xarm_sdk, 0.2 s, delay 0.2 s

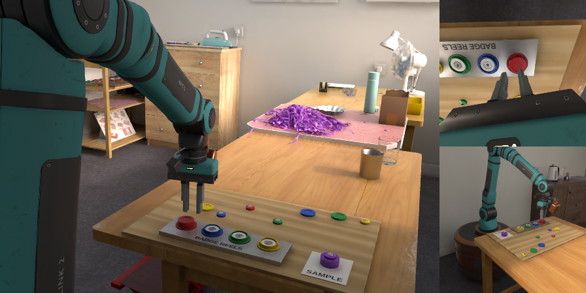R 677 -26 69, 0 0 -100, 0 100 0, 22. Camera -244 -292 508, 94 21 -29, 22 -97 3
arm.set_servo_cartesian([676.6, -25.6, 68.7, 179.9, 0.0, 180.0])
arm.set_gripper_position(171)

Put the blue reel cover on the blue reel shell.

arm.set_servo_cartesian([735.0, -120.3, 72.3, 180.0, -0.1, 180.0])
arm.set_gripper_position(379)
